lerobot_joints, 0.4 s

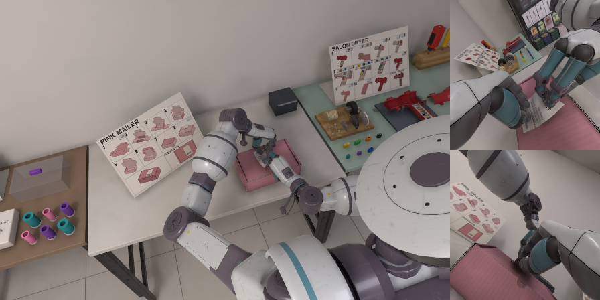R joints 51 36 -78 119 -50 -66 85, 637 29 972, 82 11 -56, 54 19 82, 0, tips 22 50 153, 30 65 154, 6 64 153. L joints 68 27 -53 85 82 -76 -45, 715 15 957, -1 0 -100, -5 100 0, 7, tips 22 -44 153, 30 -71 154, 6 -72 154. Torso joints 535. Base. Camera -107 327 2029, 63 -11 -77, -29 -95 -11
{"right_j1.pos": 50.8, "right_j2.pos": 35.9, "right_j3.pos": -78.1, "right_j4.pos": 118.6, "right_j5.pos": -49.8, "right_j6.pos": -66.0, "right_j7.pos": 84.6, "right_grip.pos": 0, "right_thumb_x.pos": 21.6, "right_thumb_y.pos": 50.2, "right_thumb_z.pos": 152.9, "right_index_x.pos": 29.8, "right_index_y.pos": 64.6, "right_index_z.pos": 154.3, "right_middle_x.pos": 5.9, "right_middle_y.pos": 64.3, "right_middle_z.pos": 153.3, "left_j1.pos": 67.7, "left_j2.pos": 27.5, "left_j3.pos": -53.0, "left_j4.pos": 85.0, "left_j5.pos": 81.6, "left_j6.pos": -76.0, "left_j7.pos": -44.6, "left_grip.pos": 6, "left_thumb_x.pos": 21.5, "left_thumb_y.pos": -43.7, "left_thumb_z.pos": 152.7, "left_index_x.pos": 29.6, "left_index_y.pos": -71.3, "left_index_z.pos": 154.5, "left_middle_x.pos": 5.6, "left_middle_y.pos": -71.7, "left_middle_z.pos": 153.9, "t1.pos": 534.7, "forward.pos": 0.0, "left.pos": 0.0, "turn_left.pos": 0.0}

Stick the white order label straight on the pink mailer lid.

{"right_j1.pos": 51.4, "right_j2.pos": 35.9, "right_j3.pos": -77.5, "right_j4.pos": 118.7, "right_j5.pos": -48.9, "right_j6.pos": -65.8, "right_j7.pos": 84.1, "right_grip.pos": 0, "right_thumb_x.pos": 21.3, "right_thumb_y.pos": 47.9, "right_thumb_z.pos": 152.7, "right_index_x.pos": 30.4, "right_index_y.pos": 66.9, "right_index_z.pos": 154.3, "right_middle_x.pos": 6.5, "right_middle_y.pos": 66.8, "right_middle_z.pos": 153.4, "left_j1.pos": 67.2, "left_j2.pos": 27.4, "left_j3.pos": -53.0, "left_j4.pos": 84.4, "left_j5.pos": 81.6, "left_j6.pos": -75.4, "left_j7.pos": -45.5, "left_grip.pos": 0, "left_thumb_x.pos": 21.5, "left_thumb_y.pos": -50.5, "left_thumb_z.pos": 150.7, "left_index_x.pos": 29.6, "left_index_y.pos": -67.1, "left_index_z.pos": 152.4, "left_middle_x.pos": 5.6, "left_middle_y.pos": -70.7, "left_middle_z.pos": 152.9, "t1.pos": 533.8, "forward.pos": -0.1, "left.pos": -0.1, "turn_left.pos": 0.0}
